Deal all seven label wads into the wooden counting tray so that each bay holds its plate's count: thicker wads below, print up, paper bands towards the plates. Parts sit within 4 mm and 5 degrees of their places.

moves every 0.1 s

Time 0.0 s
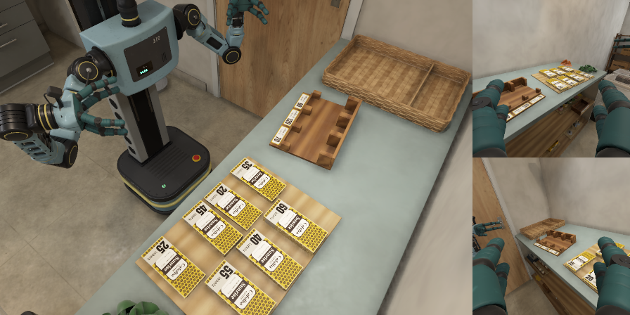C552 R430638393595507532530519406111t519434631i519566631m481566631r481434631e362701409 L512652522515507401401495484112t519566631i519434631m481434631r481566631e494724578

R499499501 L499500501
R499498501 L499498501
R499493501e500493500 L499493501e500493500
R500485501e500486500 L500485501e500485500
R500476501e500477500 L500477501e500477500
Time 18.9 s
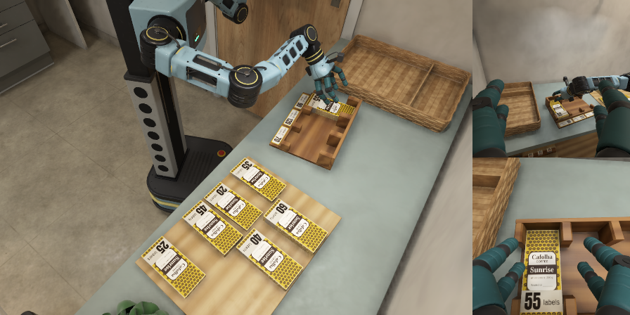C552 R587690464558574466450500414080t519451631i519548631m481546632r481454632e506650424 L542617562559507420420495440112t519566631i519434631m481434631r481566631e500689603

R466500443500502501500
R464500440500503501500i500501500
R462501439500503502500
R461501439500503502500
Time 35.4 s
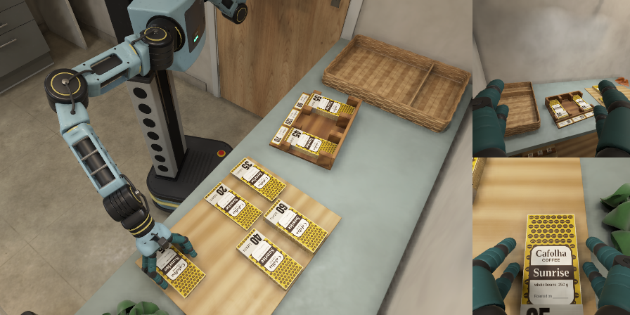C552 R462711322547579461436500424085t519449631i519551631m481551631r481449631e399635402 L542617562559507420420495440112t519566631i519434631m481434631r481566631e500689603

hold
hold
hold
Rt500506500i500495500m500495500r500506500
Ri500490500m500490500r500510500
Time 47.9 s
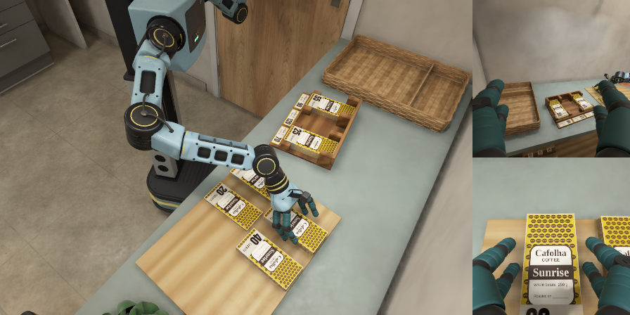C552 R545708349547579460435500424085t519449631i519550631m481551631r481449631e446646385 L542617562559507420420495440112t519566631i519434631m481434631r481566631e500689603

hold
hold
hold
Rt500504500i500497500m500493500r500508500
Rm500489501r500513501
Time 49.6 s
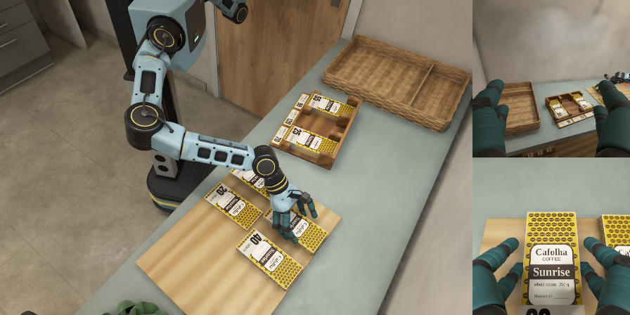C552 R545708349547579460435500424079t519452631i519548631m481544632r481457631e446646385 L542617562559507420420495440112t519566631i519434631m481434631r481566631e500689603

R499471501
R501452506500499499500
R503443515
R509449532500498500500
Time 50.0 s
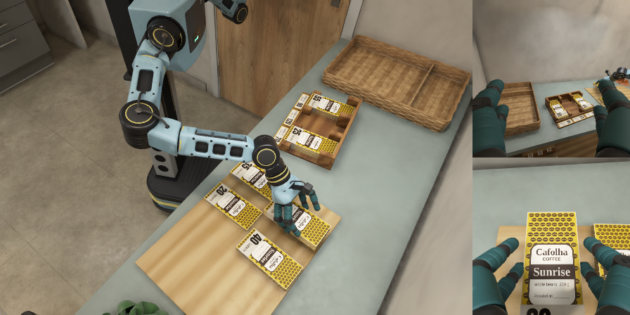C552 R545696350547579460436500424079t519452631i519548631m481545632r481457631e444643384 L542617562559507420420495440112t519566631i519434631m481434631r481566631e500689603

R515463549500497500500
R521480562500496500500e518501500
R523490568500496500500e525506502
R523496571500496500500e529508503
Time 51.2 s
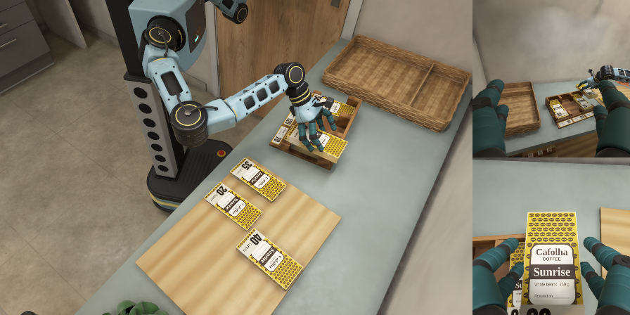C552 R567687414551579466446499416079t519452631i519548631m481545632r481458631e474652392 L542617562560507420420495440112t519566631i519434631m481434631r481566631e500689603

R522499570501496500500
R521501569501496500500
R520503566500496499500
R517507555500497499500
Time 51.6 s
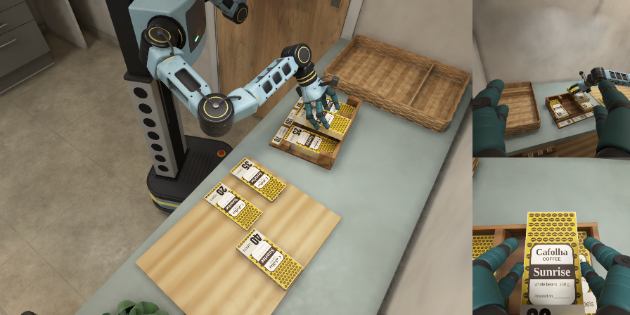C552 R575688437552579469449500414079t519452631i519548631m481545632r481458631e490655403 L542617562560507420420495440112t519566631i519434631m481434631r481566631e500689603

R512511542
R507509525
hold
hold
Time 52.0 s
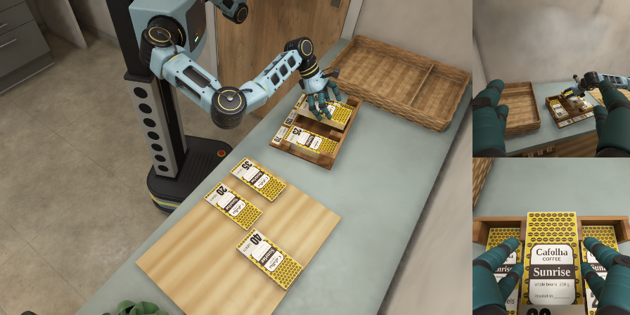C552 R579691448553579469451499413079t519452631i519548631m481545632r481458631e496656411 L542617562559507420420495440112t519566631i519434631m481434631r481566631e500689603

hold
hold
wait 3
R498500499
hold
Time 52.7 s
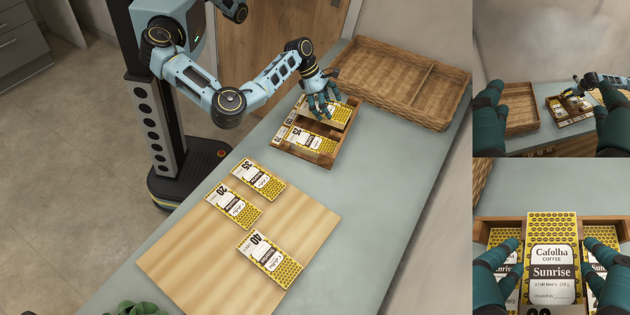C552 R579691448554579470451500413079t519452631i519548631m481545632r481458631e496656411 L542617562559507420420495440112t519566631i519434631m481434631r481566631e500689603

hold
R499499499
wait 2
R498503500
R498508500
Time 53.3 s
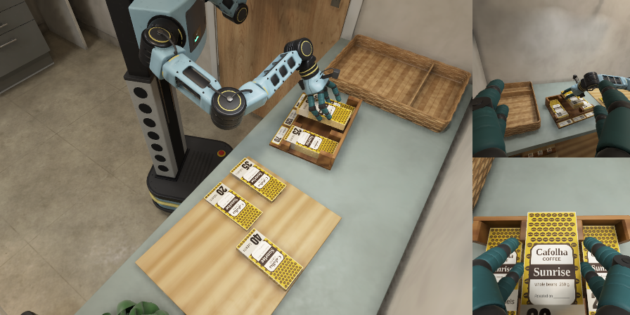C552 R579691448554579470451500413079t519452631i519548631m481545632r481458631e496657410 L542617562559507420420495440112t519566631i519434631m481434631r481566631e500689603

R499514500
R500518499
R500521499
R500523498
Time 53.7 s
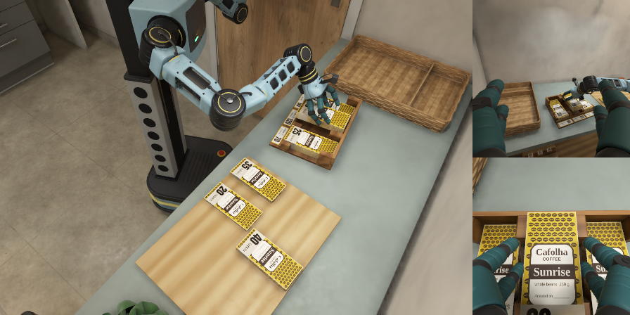C552 R579697447553579470451500413079t519452631i519548631m481545632r481458631e495659411 L542617562559507420420495440112t519566631i519434631m481434631r481566631e500689603

R500524498
R500523499
R500520499
R499516500
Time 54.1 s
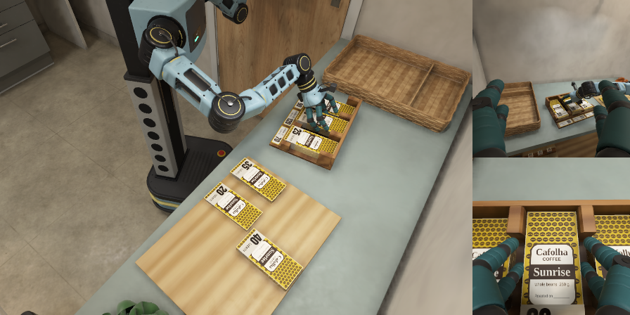C552 R580705447553579470451500413079t519452631i519548631m481545632r481458631e494662411 L542617562559507420420495440112t519566631i519434631m481434631r481566631e500689603

R499510500
hold
hold
hold
Rt500499500i500504500m500507500r500493500
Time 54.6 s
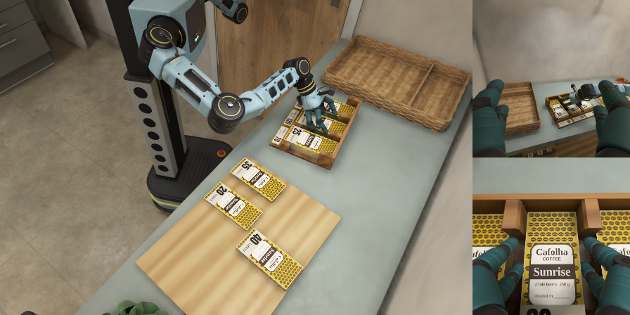C552 R580708447554579470451500413079t519452631i519548631m481545632r481458631e494663412 L542617562559507420420495440112t519566631i519434631m481434631r481566631e500689603

Rm500509499r500490499
Rm500511499r500487499
R499500499m500506499r500493499
Rm500501500r500501500
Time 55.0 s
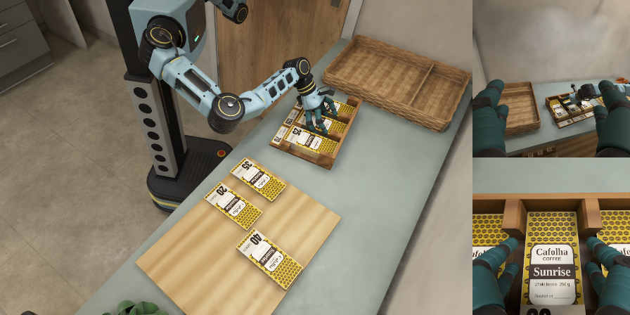C552 R580708447553579470451500413083t519452631i519551631m481554631r481447631e494663412 L542617562559507420420495440112t519566631i519434631m481434631r481566631e500689603

Rm500497500
Rr500504500
hold
hold
R499487500t500497500m500499500r500498500
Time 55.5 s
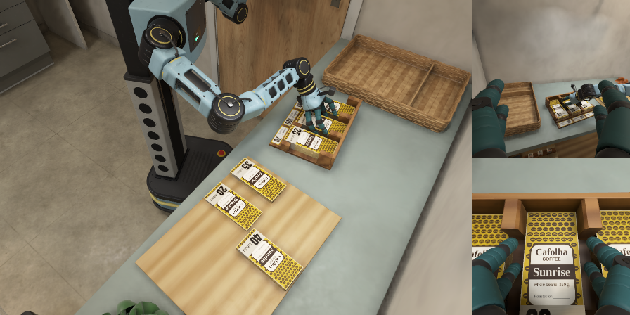C552 R580708447553579470451500413083t519452631i519551631m481552631r481451631e494663412 L542617562559507420420495440112t519566631i519434631m481434631r481566631e500689603

R499474499
R497457497t500498500
R492450493500501501500r500499500
R480458481500502501500
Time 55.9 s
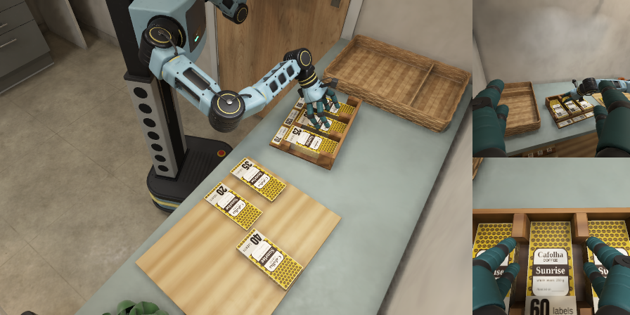C552 R579697446553579470451500413086t519449631i519551631m481551631r481449631e494659410 L542617562559507420420495440112t519566631i519434631m481434631r481566631e500689603

R467473469501503502500
R457488457501504502500
R452496453501505502500
R451500451501505502500
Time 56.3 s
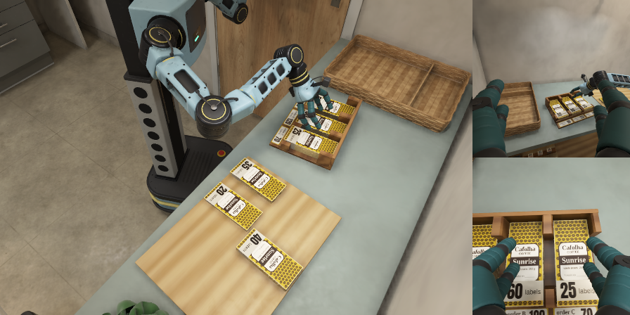C552 R569690437552580469448500414086t519449631i519551631m481551631r481449631e484655399 L542617562559507420420495440112t519566631i519434631m481434631r481566631e500689603

R451502451501505502500
R451502451501506503500
R450502451501506503500
R450502452501506503500
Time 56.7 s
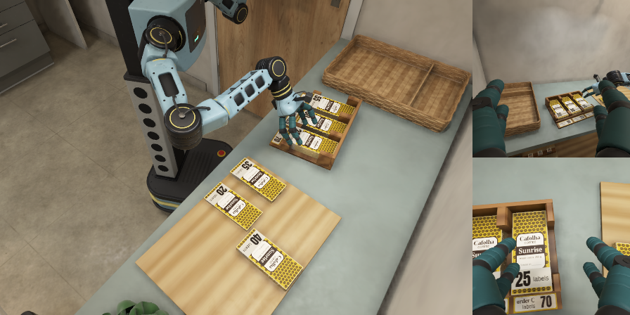C552 R551691419548581467443500418086t519449631i519551631m481551631r481449631e466652389 L542617562559507420420495440112t519566631i519434631m481434631r481566631e500689603

R450502452501505502500
R450503452501505502500
R451503452501505502500
R452506453501505503500
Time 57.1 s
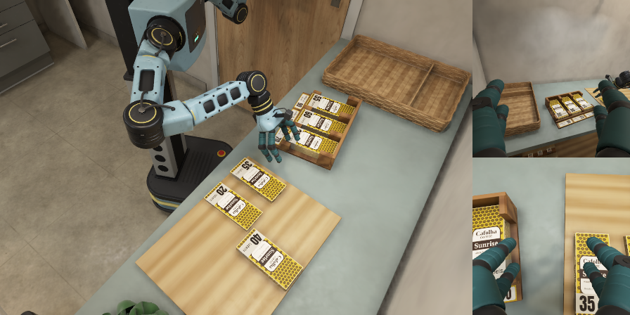C552 R535692403545582465438500421086t519449631i519551631m481551631r481449631e444643384 L542617562559507420420495440112t519566631i519434631m481434631r481566631e500689603

R455510457501504502500
R464515466501504502500
R474519477
R486515487
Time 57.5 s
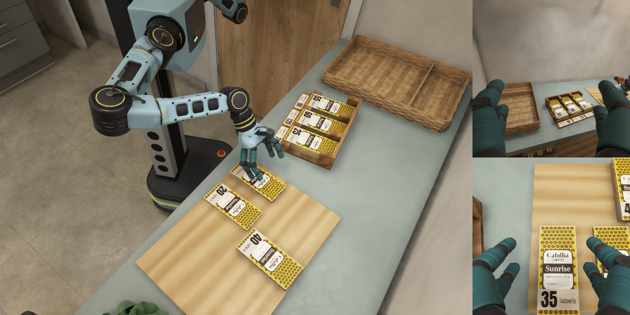C552 R523696391542584464435500424086t519449631i519551631m481551631r481449631e429634386 L542617562559507420420495440112t519566631i519434631m481434631r481566631e500689603

hold
hold
hold
hold
hold
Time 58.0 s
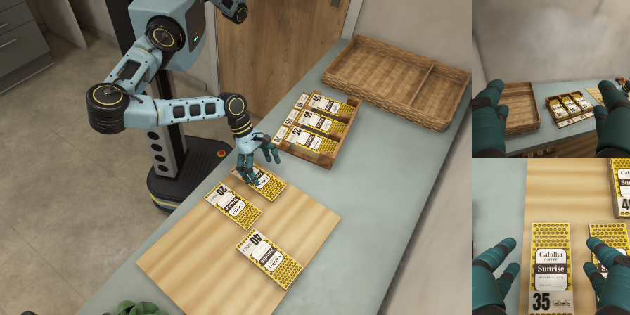C552 R521698389541584464435500424086t519449631i519551631m481551631r481449631e428633386 L542617562559507420420495440112t519566631i519434631m481434631r481566631e500689603

hold
hold
R500500501
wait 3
R499506501
R499514501
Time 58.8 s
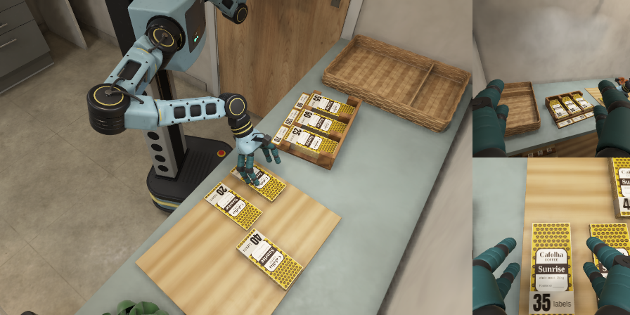C552 R521699390541584464435500424086t519449631i519551631m481551631r481449631e428634386 L542617562559507420420495440112t519566631i519434631m481434631r481566631e500689603

R499523501
R499528501
R499527501
R498523501
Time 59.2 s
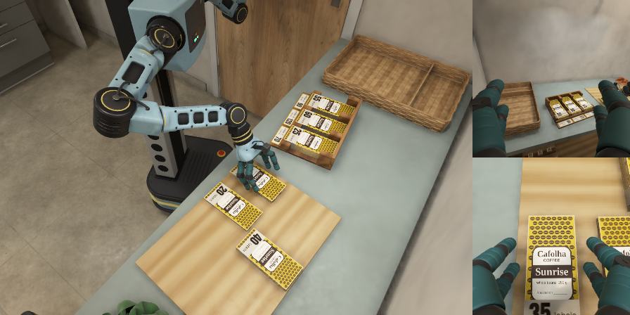C552 R521708390541584464435500424086t519449631i519551631m481551631r481449631e431636386 L542617562559507420420495440112t519566631i519434631m481434631r481566631e500689603

R499514501
hold
hold
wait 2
Rt500504500i500496500m500488501r500512501
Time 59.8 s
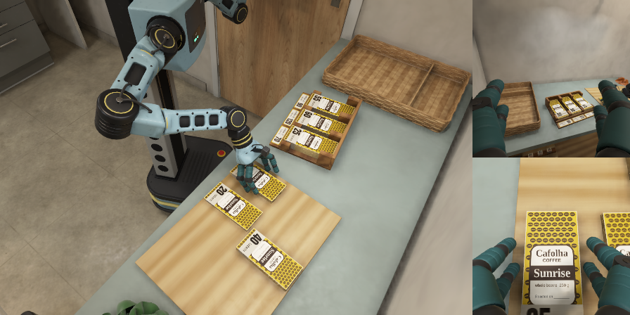C552 R521711390541584464435500424086t519449631i519551631m481551631r481449631e432637385 L542617562559507420420495440112t519566631i519434631m481434631r481566631e500689603

hold
Rt500503500m500489500r500511500
Rm500490500r500509500
Rm500488500r500511500
Rm500489500
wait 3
R499487500
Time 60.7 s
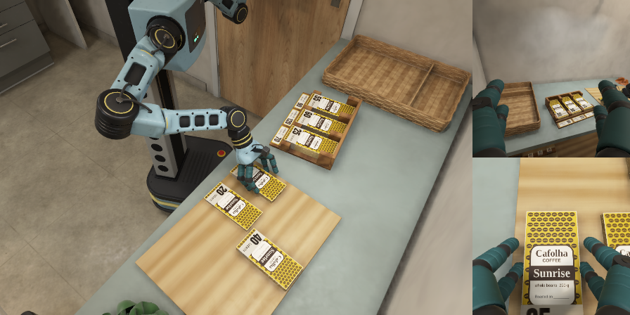C552 R521711390541584464435500424079t519453631i519548631m481544632r481456632e432637385 L542617562559507420420495440112t519566631i519434631m481434631r481566631e500689603

R499474501
R501457503
R505448508500499500500
R516451520500498500500
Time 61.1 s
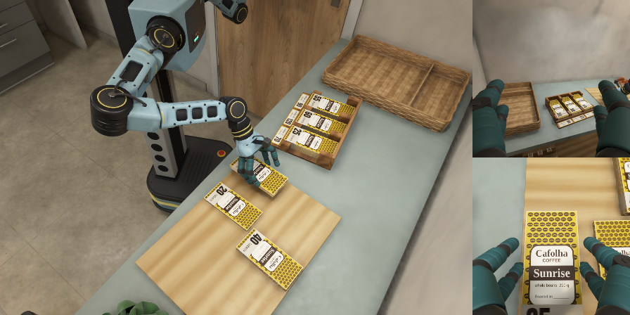C552 R522700391541584464435500424079t519453631i519548631m481544632r481456632e429634386 L542617562559507420420495440112t519566631i519434631m481434631r481566631e500689603

R527461532500497500500
R537476543500497500500
R542488548500497500500e563532497
R544495551500497500500
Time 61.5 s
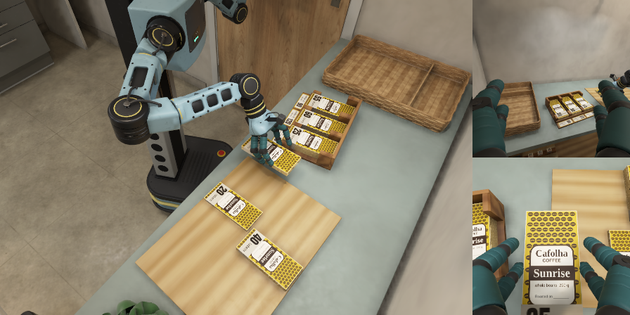C552 R532690402542584466437500422079t519453631i519548631m481544632r481456632e442642384 L542617562560507420420495440112t519566631i519434631m481434631r481566631e500689603

R544498552500496500500
R544498553500496499500
R544499553500496499500
R544499553500496499500
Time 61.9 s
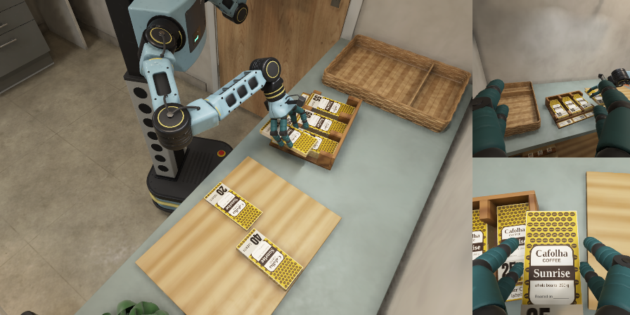C552 R548690419543584468440500420079t519453631i519548631m481544632r481456632e465651388 L542617562560507420420495440112t519566631i519434631m481434631r481566631e500689603

R544499552500495499500
R544499552500495499500
R543499552500496499500
R543499552500496499500
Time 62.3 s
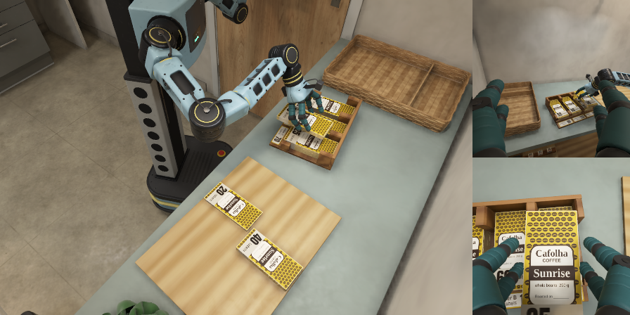C552 R563690436545584469444499417079t519453631i519548631m481544632r481456632e485655400 L542617562560507420420495440112t519566631i519434631m481434631r481566631e500689603

R543499552500496499500
R544499552500496499500
R544499551500496499500
R543500550500496499500
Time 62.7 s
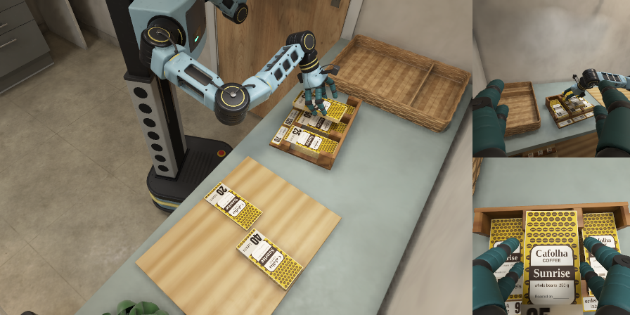C552 R578690453545584471447499415079t519453631i519548631m481544632r481456632e500655415 L542617562560507420420495440112t519566631i519434631m481434631r481566631e500689603

R540503547500496499500
R532508539
R524512528501498498500
R514510516501498498500
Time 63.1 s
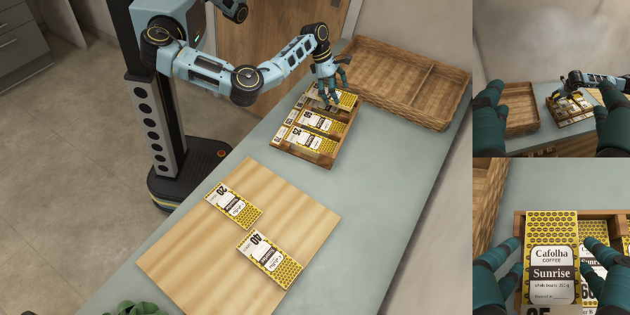C552 R590692467546584472450498413079t519453631i519548631m481544632r481456632e508653431 L542617562560507420420495440112t519566631i519434631m481434631r481566631e500689603

hold
hold
hold
hold
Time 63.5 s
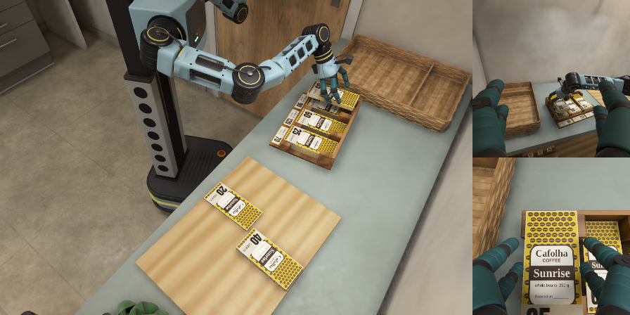C552 R592694469547584473451499413079t519453631i519548631m481544632r481456632e509654433 L542617562559507420420495440112t519566631i519434631m481434631r481566631e500689603

hold
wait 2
R498499498
hold
R498499498
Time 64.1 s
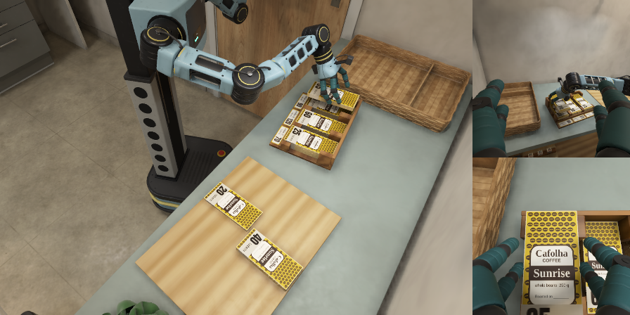C552 R592694469548584473451500413079t519453631i519548631m481544632r481456632e508654433 L542617562559507420420495440112t519566631i519434631m481434631r481566631e500689603

hold
hold
R499505499
R499511499501500501500
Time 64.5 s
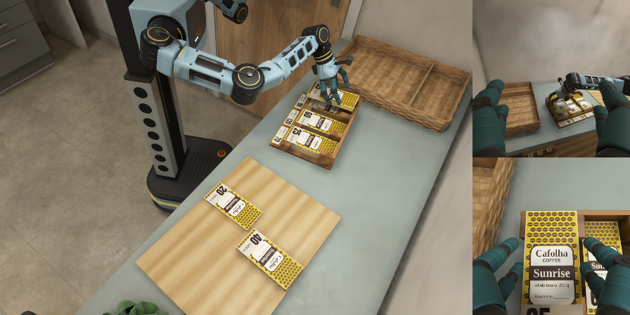C552 R592695469548584473451500413079t519453631i519548631m481544632r481456632e508654432 L542617562559507420420495440112t519566631i519434631m481434631r481566631e500689603

R500519498
R501523498
R501524498
R499520499
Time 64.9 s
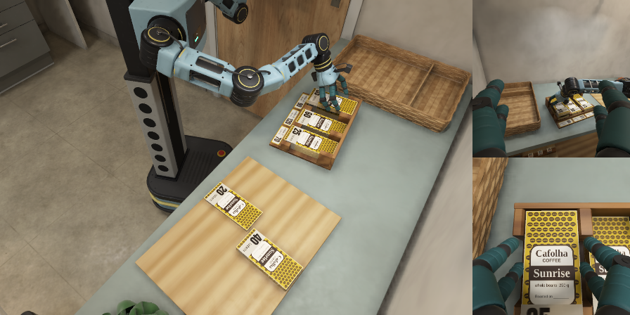C552 R592702468547584474451500413079t519453631i519548631m481544632r481456632e508657433 L542617562559507420420495440112t519566631i519434631m481434631r481566631e500689603

R499513499
hold
hold
hold
Rt500497500i500502500m500507500r500493500
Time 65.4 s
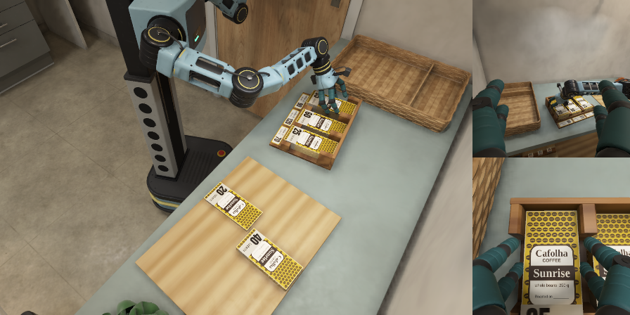C552 R592705468547584474451500413079t519453631i519548631m481544632r481456632e508658434 L542617562559507420420495440112t519566631i519434631m481434631r481566631e500689603

Rm500510499r500490499
Rm500512499r500489499
Rm500506499r500494499
Rm500499500r500499500
